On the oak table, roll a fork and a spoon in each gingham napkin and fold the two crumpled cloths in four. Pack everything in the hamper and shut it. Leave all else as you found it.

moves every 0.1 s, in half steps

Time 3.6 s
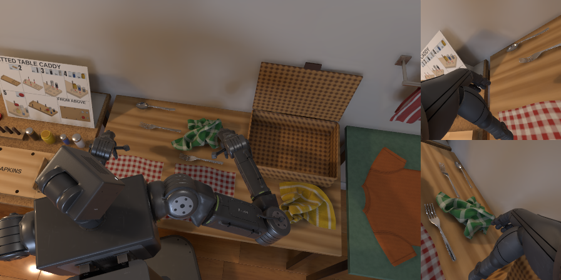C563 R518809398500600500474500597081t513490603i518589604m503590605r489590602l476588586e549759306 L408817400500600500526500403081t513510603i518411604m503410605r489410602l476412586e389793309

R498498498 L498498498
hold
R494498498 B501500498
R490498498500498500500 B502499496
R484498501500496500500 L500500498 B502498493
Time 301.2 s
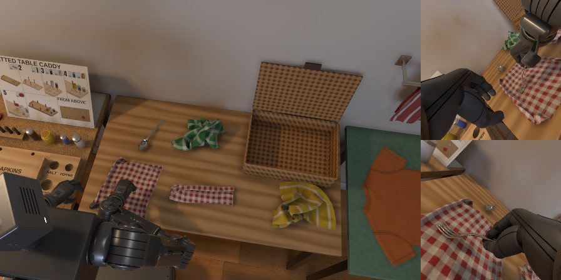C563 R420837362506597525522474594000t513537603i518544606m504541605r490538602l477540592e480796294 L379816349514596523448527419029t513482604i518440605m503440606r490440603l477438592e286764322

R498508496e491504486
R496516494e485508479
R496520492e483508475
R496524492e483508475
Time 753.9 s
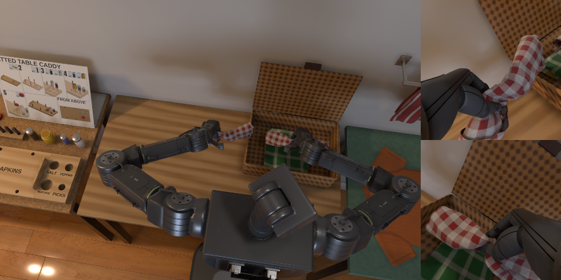C563 R588805402486597517520486597000t514530605i518542606m503541606r489539602l477540592e653756329 L513805408523597508477514404000t515468605i519456606m504460606r490465601l477460592e427759352

B503490500
B503490500
B503491500
B503491500
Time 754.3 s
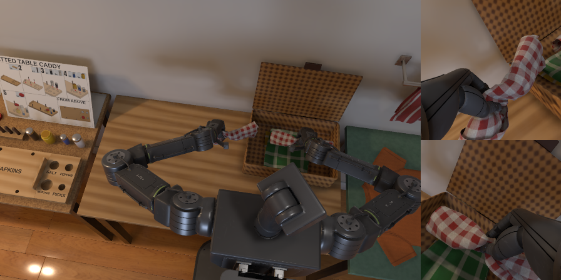C563 R592805402486597517520486597000t514530605i518542606m503541606r489539602l477540592e657756330 L517805409523597508477514404000t515468605i519456606m504460606r490465601l477460592e432759352

B503492500
B502492500
B502494500
B501495500
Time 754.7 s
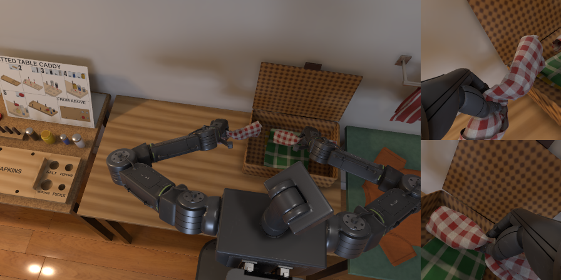C563 R596805403485597517520486597000t514530605i518542606m503541606r489539602l477540592e660756330 L521805409523597508477514404000t515468605i519456606m504460606r490465601l477460592e435759353

B501497500
hold
B501499500
B501498500
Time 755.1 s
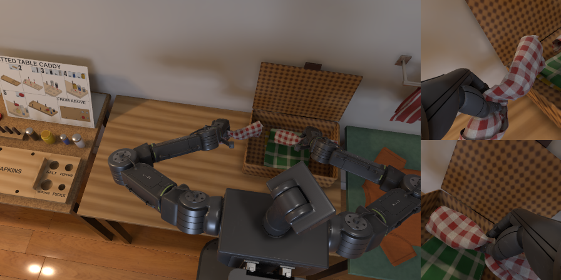C563 R597805403486597517520486597000t514530605i518542606m503541606r489539602l477540592e661756330 L522805409523597509477514404000t515468605i519456606m504460606r490465601l477460592e436759353

B501496500
B501495500
B502493500
B503492500
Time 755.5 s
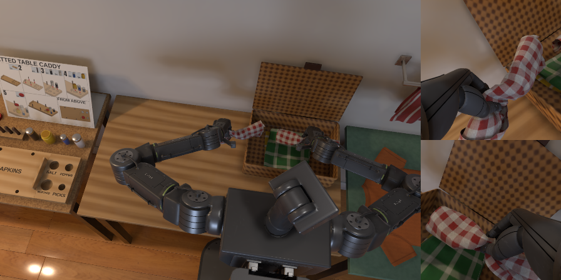C563 R599805403486597517520486597000t514530605i518542606m503542606r489539602l477540592e663756331 L524805410523597509477514404000t515468605i519456606m504460606r490465601l477460592e438759353

B503491500
B503491500
B503490500
B503490500
